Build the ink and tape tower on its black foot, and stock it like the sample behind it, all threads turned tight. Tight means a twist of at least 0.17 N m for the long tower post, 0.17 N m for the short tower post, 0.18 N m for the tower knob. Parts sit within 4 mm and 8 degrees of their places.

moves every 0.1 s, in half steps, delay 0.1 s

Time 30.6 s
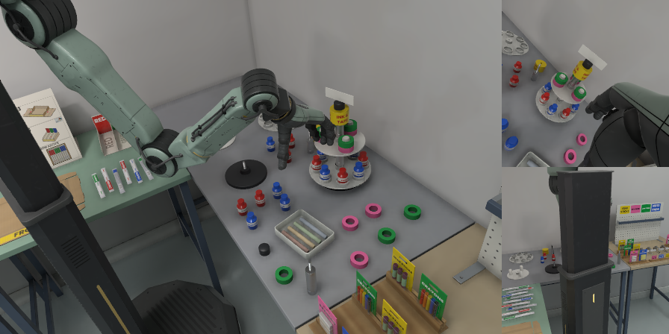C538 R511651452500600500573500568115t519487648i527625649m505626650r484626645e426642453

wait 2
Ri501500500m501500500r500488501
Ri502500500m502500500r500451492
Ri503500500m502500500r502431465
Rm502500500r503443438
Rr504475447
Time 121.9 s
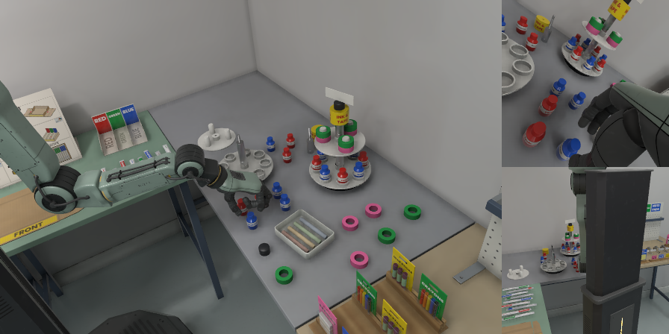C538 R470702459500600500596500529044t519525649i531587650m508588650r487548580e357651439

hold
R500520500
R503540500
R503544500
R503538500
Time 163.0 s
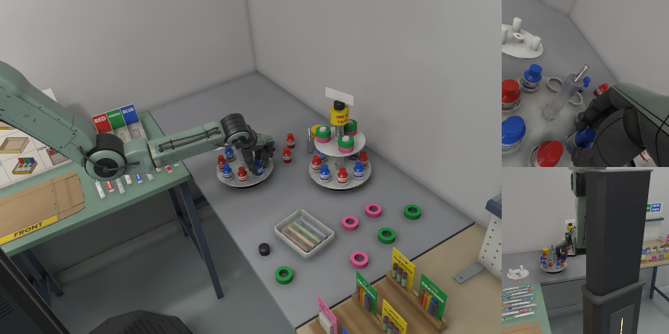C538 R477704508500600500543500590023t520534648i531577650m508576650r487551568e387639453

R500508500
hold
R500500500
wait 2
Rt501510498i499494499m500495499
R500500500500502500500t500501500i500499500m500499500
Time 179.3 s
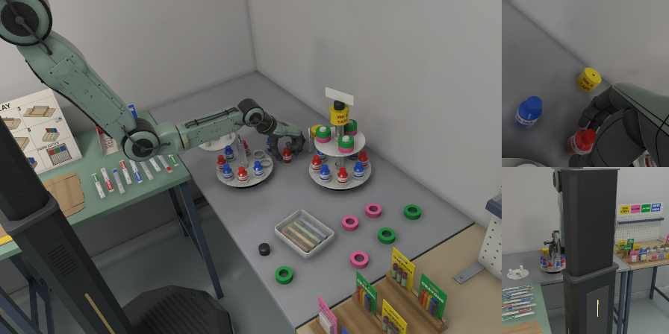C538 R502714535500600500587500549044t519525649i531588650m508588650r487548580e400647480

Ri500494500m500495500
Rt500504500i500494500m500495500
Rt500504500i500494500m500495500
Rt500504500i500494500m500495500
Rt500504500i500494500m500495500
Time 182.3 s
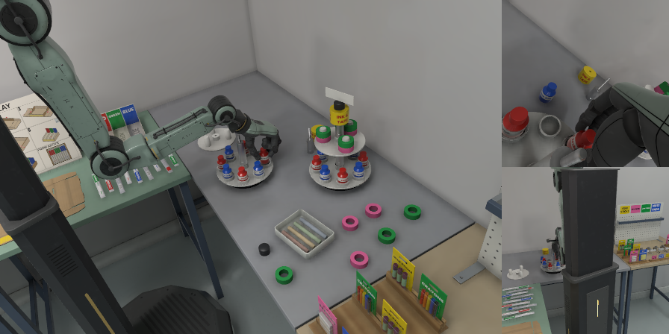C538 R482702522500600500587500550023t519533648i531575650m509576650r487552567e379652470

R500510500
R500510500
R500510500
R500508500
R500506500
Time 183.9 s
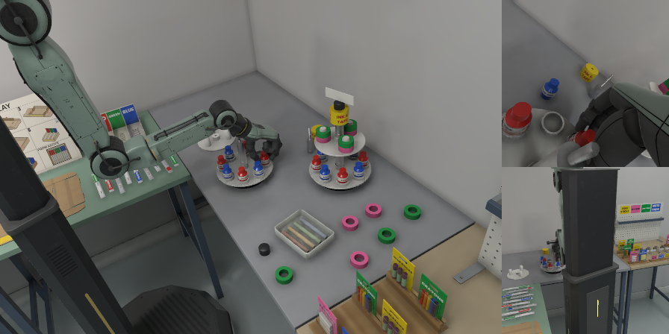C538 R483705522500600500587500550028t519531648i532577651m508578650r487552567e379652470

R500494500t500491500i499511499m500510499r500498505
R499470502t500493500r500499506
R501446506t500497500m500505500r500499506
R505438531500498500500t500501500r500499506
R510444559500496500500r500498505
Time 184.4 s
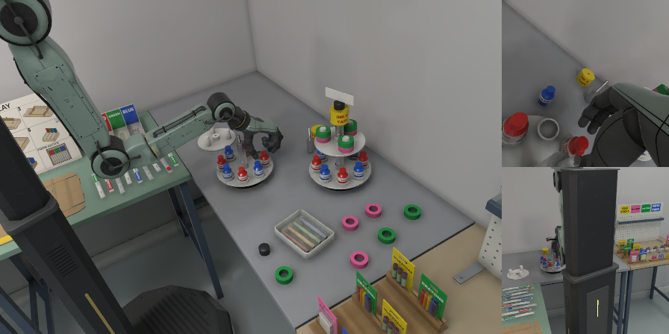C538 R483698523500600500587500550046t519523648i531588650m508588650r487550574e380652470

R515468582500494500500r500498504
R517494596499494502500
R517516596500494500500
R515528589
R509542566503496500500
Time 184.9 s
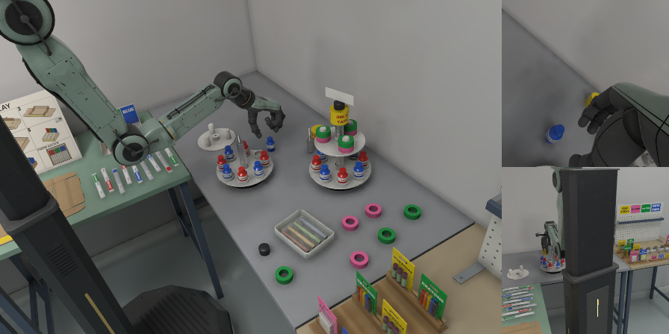C538 R487694546500600499584500554045t519525648i531588650m508588650r487548579e391649479

R507548542501494498500
R503534517
R500512503
hold
R500500497502500501500
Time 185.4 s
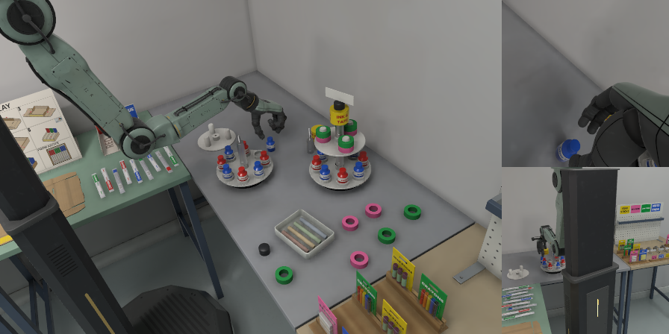C538 R488702554500600500583500556045t519525648i531588650m508588650r487548579e395647484

R500500500
hold
R500504500
R500520500
R500538500
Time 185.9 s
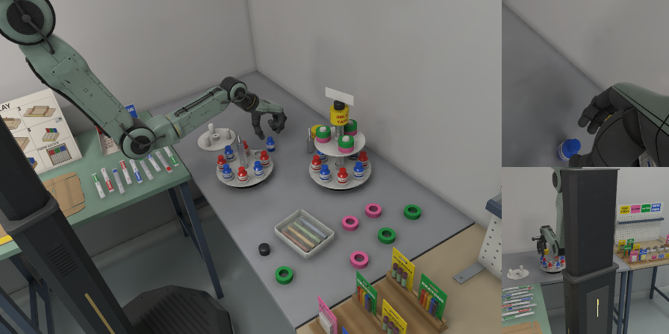C538 R488704554500600500583500556045t519525648i531588650m508588650r487548579e396647484

R500544500
R500540500
R500532500
R500524500
R498514499
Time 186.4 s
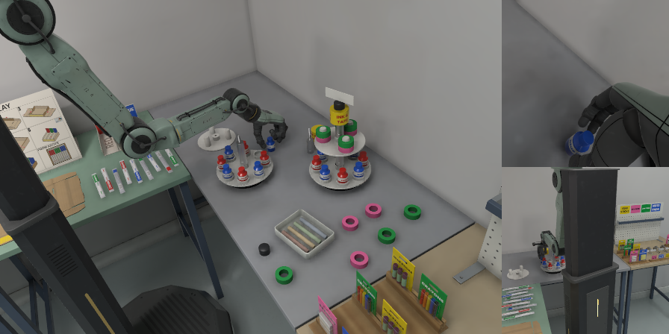C538 R488713554500600500583500557045t519525648i531588650m508588650r487548579e396647484

hold
hold
hold
Rt500503500i500497500m500497500
Rt500504500i500496500m500495500
Rt500504500i500496500m500495500
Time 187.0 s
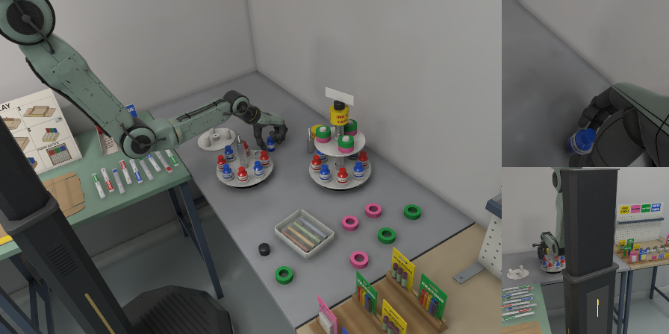C538 R488714554500600500583500556041t519526648i531586650m508586650r487548579e396647484

Rt500503500i500496500m500495500
Rt500503500i500496500m500495500
Rt500503500i500496500m500495500
Rt500503500i500496500m500495500
Rt500503500i500496500m500495500
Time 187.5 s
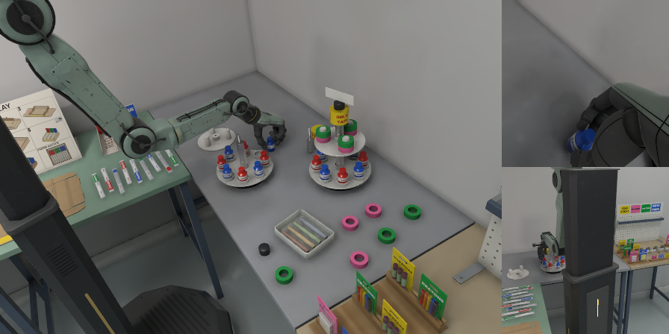C538 R488714554500600500583500556029t519531648i531580650m508578650r487548579e396647484

Rt500499500i500496500m500499500
Ri500496500
Rt500502500i500501500m500498499
Rt501511498i499498499m499495498r500500499
Rt502516496i499495498m499492497r500500496
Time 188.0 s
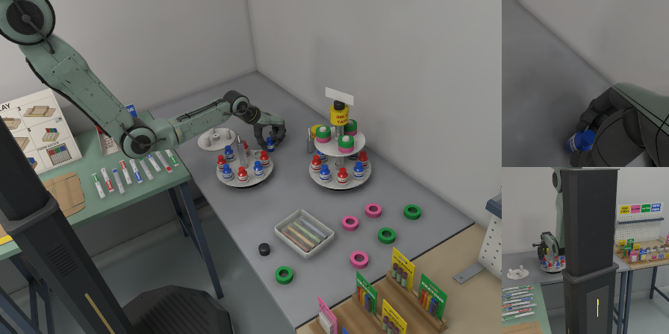C538 R488714554500600500583500556026t520532649i531577650m508576650r487548579e396647484

hold
R500484500t501514497i499493499r500500496
R500456500i499493498m500492497r500500497
R500440497500494500500r500500497
R496442495500482500500t501515496i499493498m500491497r500501497
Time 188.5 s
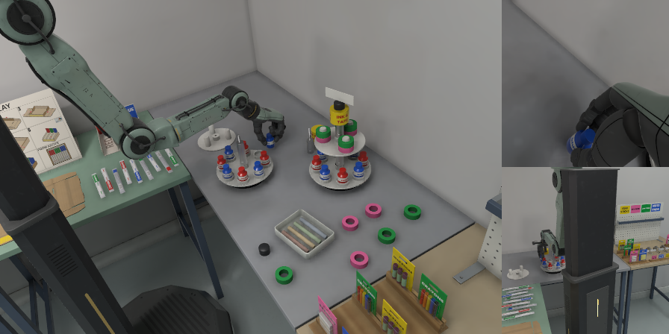C538 R488708554500600500582500557024t520533648i531576650m508575650r487548573e395647484

R495450489500472500500t501518495i499492498r500501497
R493458483500468500500t501520494m499490496r500501497
R489468475500466500500i499491497r500501497
R483478468500466500500t501519495
R480488463499468502500
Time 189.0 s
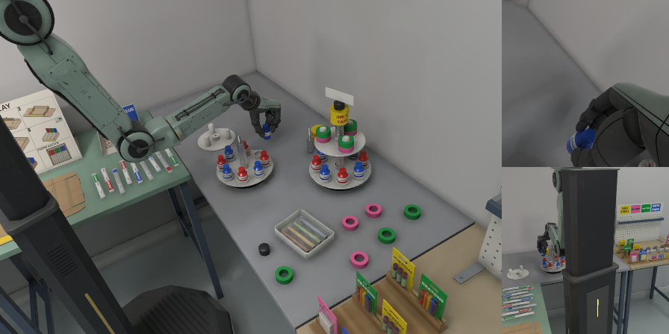C538 R485696548501600500561499579023t520534648i531576650m507575650r487550568e395648480

R479498460499468502500m500490496r500502499
R479504460499466502500
R481510462500466503500
R482516463502468501500
R483522466500468500500
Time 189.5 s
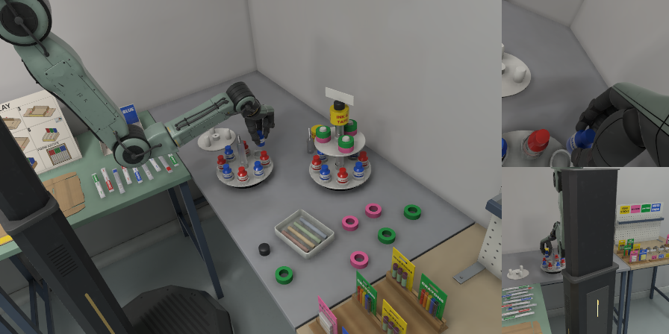C538 R480697539500600501536499593023t520533648i531576649m508575650r487552567e394649476

R486518475499474502500
R494508491499488502500
hold
R500500500
hold
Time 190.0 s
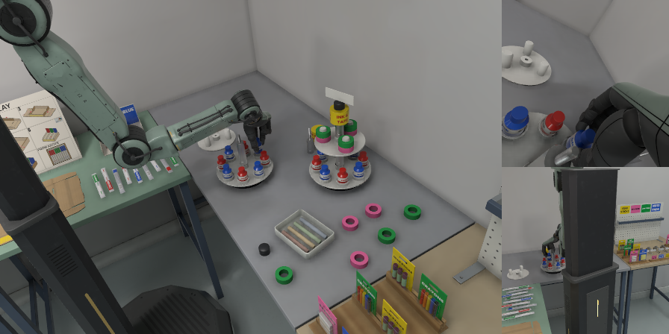C538 R477700535500600500522500598023t520533648i531576649m508575650r487552567e395649475

hold
hold
R501500498
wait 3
R500502500
R502506501
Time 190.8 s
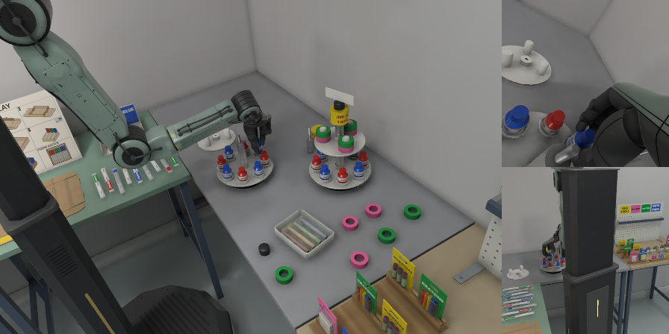C538 R477700534500600500522500597023t520533648i531576649m508575650r487552567e395649475

R502508501
R502508501
R500508500
R500508500
R500510500
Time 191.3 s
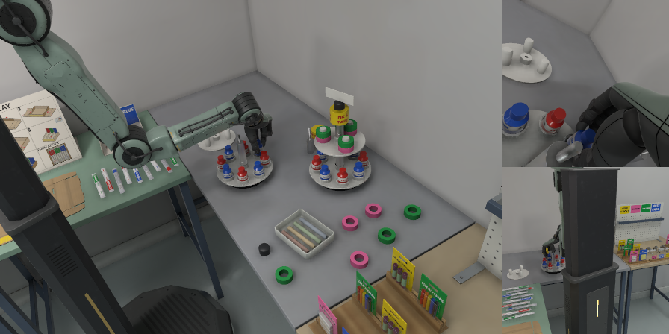C538 R478703535500600500522500597023t520533648i531576649m508575650r487552567e395649475

R500508500
R500508500
R500510500
hold
R500502500
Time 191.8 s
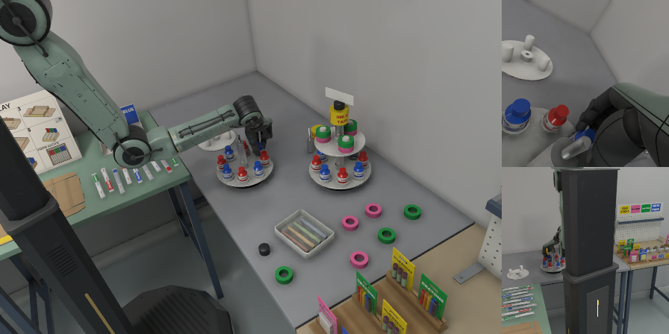C538 R478705535500600500522500597023t520533648i531576649m508575650r487552567e395649475

hold
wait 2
Rt500510498i499495499m500495498
R498500499500502500500t500499500i500499500m500499500
Ri500501500m500501500
R500500500500498500500
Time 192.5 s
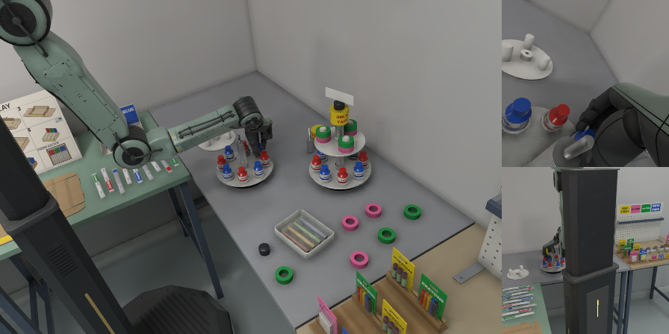C538 R478706535500600500523500597026t519531649i532577650m508576650r487552567e395649475

Rt500500499i500501500m500501500
R500498500500502500500i500501500m500501500
R500498500500502500500t500496500i500505500m500505500r500500501
R499494502t500492501i500508500m500510500r500498505
R499470502500498500500t500494501i499507500m500508500r500499506
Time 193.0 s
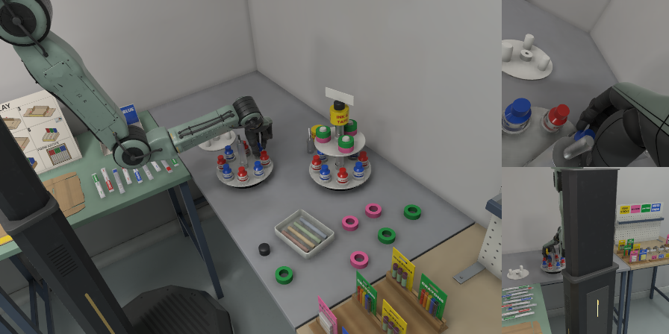C538 R478705535500600500523500597032t519529648i532581650m508580650r487552568e395649475

R496444502500500500500t500499500r500499506
R486428517500510500500r500499506
R467428536499520502500r500498505
R448448556499526502500r500499504
R434474568500530500500r500499502
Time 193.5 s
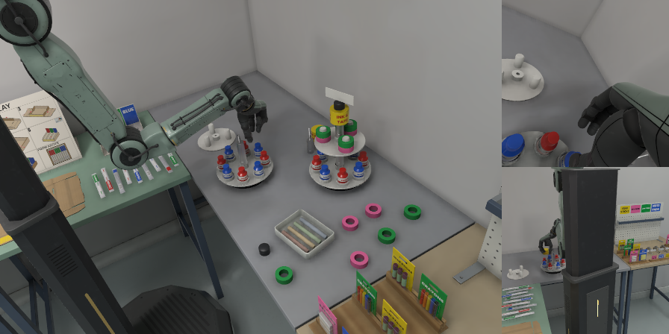C538 R473689540500600500533500595041t519526648i531586650m508586650r487549578e392649475

R430494573500532500500
R429506575500532500500
R430514573500532500500
R432518572502532501500
R433522573503532500500
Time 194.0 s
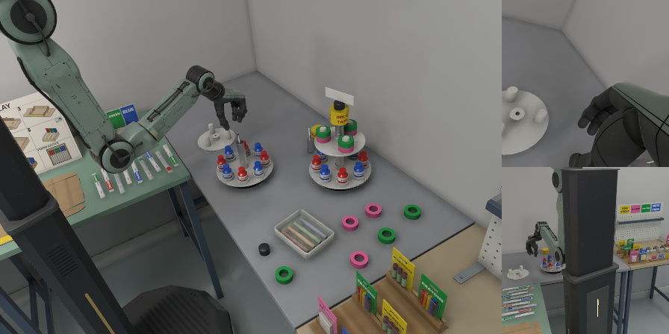C538 R454689560500600499559501580041t519526648i531586650m508586650r487548579e380651475

R432528572500532500500
R433534570500532500500
R439542565502532501500
R453548552503528500500
R467548536503524500500
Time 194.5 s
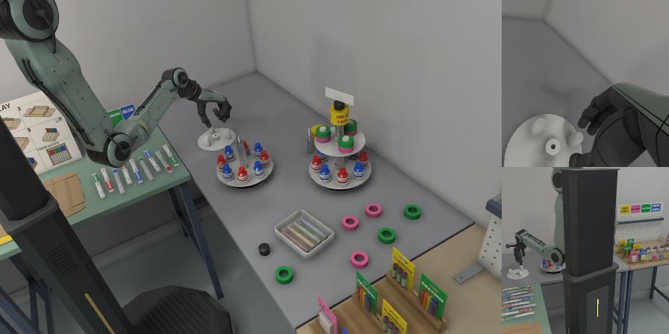C538 R436699579500600499581500559041t519526648i531586650m508586650r487548579e377651480

R483530517502514501500
hold
hold
hold
R501520498500502500500
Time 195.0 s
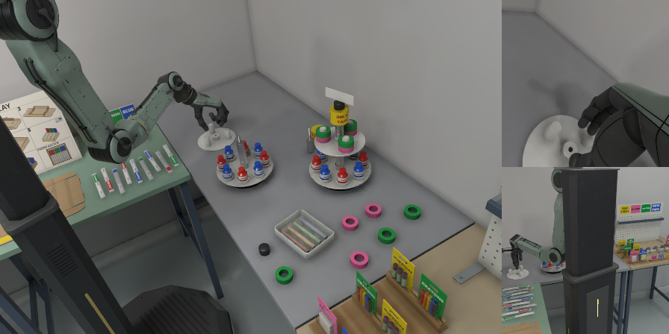C538 R433704582500600500586500552041t519526648i531586650m508586650r487548579e377650483

R501542498500504500500
R500546500
R500540500
R500534500
R500526500
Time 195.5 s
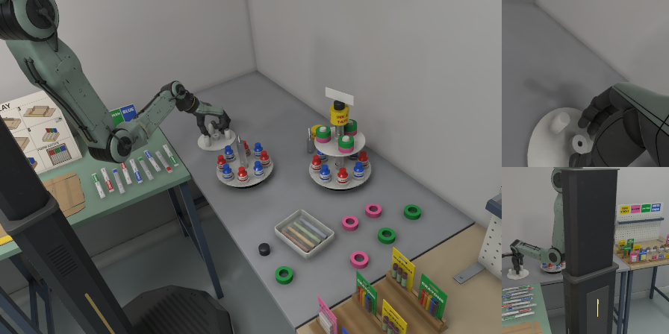C538 R433714582500600500586500550041t519526648i531586650m508586650r487548579e377650483

R500514500
hold
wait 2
Rt500503500i500497500m500496500
Rt500504500i500496500m500495500
Rt500504500i500496500m500495500
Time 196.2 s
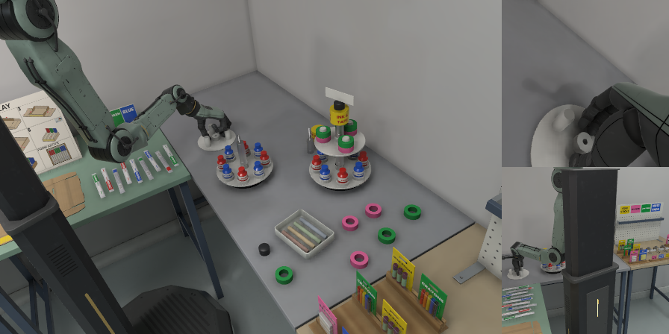C538 R433717582500600500586500550038t520528648i531584650m508584650r487548579e377650484

Rt500503500i500496500m500495500
Rt500503500i500496500m500495500
Rt500503500i500496500m500494500
Rt500503500i500496500m500494500
Rt500504500i500496500m500499499
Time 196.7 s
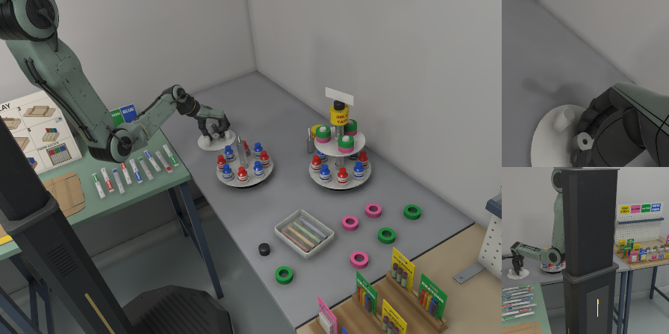C538 R433717582500600500586500550027t520532648i531579650m508577650r487548579e377650484

Rt500499500i500496500m500501499
Ri500496500
Ri500496500
Ri500495500
Rt500501500i500499500
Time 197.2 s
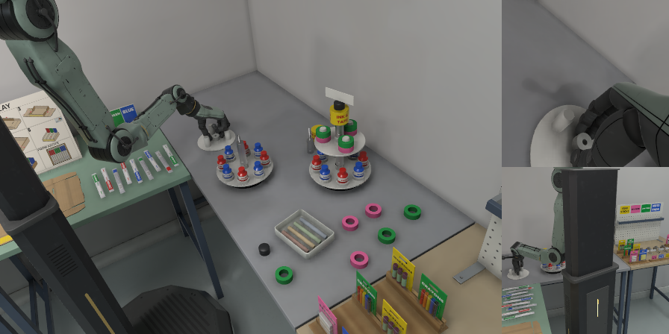C538 R433717582500600500586500550024t520531649i531572650m508577650r487548579e377650484

Rt500509498i499497499m500497499r500500499
Rt501514497i499496498m500495498r500500496
Ri499495498
R500488500t501513497i499493498m500494498r500500496
R500464500t501515496i499492497m500493497r500500497
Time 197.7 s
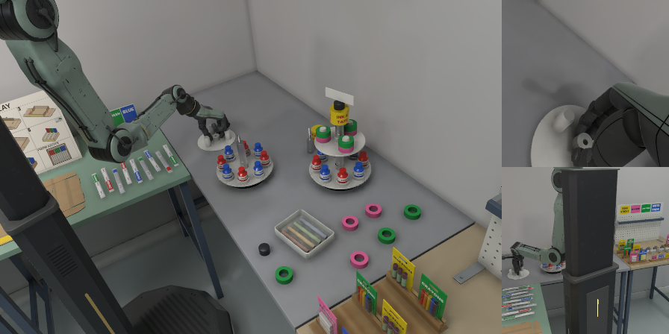C538 R433717582500600500586500550020t520534648i530572650m508576649r487548576e377650484

R505442493500496500500t502516496i499491497m500492497r500500497
R509428484500488500500t502518495i498491497m499491497r500501497
R513424472500482500500t502521494i498490496m499490496r500501497
R520426462500478500500t503523493i498489496m499489496r500501497
R524434453499476502500t503525492i498487495m500488495r500501497
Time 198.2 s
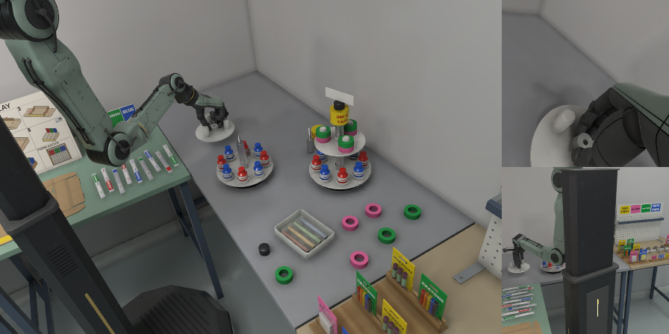C538 R435699578500600500581499559019t519535648i530571649m508575649r487549571e376651478

R527438448499476502500
R528442444500476500500i498488496r500502498
R531446443500476500500
R531450439498474499500
R533452437498474499500
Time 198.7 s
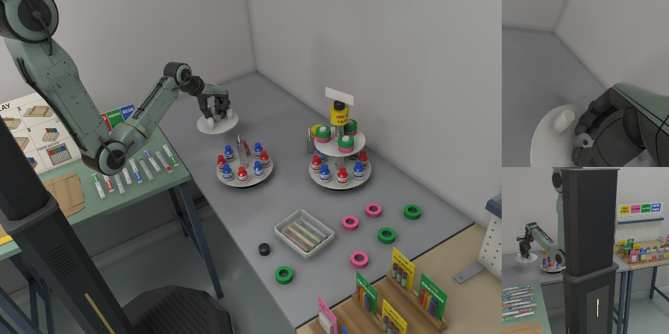C538 R442685564500600501567499574019t519535648i531570650m508575649r487552567e376652473

R533454437499476502500
R534454436499476502500
R535458434500476500500
R535462434498476499500
R536466432497476500500
